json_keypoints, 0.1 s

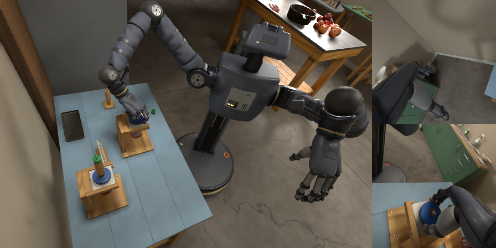R 323 -449 199, 0 0 -100, 17 99 1, 53, tips 16 11 124, 25 79 126, 6 79 125, -10 43 56, -22 42 51. L 593 85 451, 0 0 -100, -100 0 0, 96, tips 15 12 123, 21 -106 124, 4 -106 125, -13 -107 122, -28 -104 102. Base. Camera 904 -267 915, -65 4 -76, -16 97 19
{"right": {"points": [322.8, -449.9, 319.0, 317.0, -485.3, 198.8, 329.3, -413.3, 199.2], "thumb": [16.0, 10.8, 124.4], "index": [24.5, 78.8, 125.5], "middle": [5.7, 78.9, 125.1], "ring": [-10.3, 43.1, 55.5], "little": [-21.9, 41.8, 50.7]}, "left": {"points": [593.4, 85.3, 570.5, 535.3, 85.3, 450.6, 651.3, 85.3, 450.5], "thumb": [15.1, 12.0, 123.1], "index": [21.1, -105.6, 124.2], "middle": [4.0, -106.2, 125.3], "ring": [-12.6, -106.9, 121.5], "little": [-28.2, -104.4, 102.2]}, "base": [0.0, 0.0, 0.000]}

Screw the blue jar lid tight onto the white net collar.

{"right": {"points": [323.8, -449.7, 318.1, 306.5, -473.8, 198.2, 340.2, -426.2, 198.0], "thumb": [16.1, 32.3, 121.5], "index": [23.7, 69.6, 124.5], "middle": [5.4, 67.1, 122.2], "ring": [-10.6, 43.4, 55.3], "little": [-21.5, 41.7, 50.7]}, "left": {"points": [593.8, 85.3, 570.3, 535.8, 85.4, 450.3, 651.8, 85.3, 450.3]}}
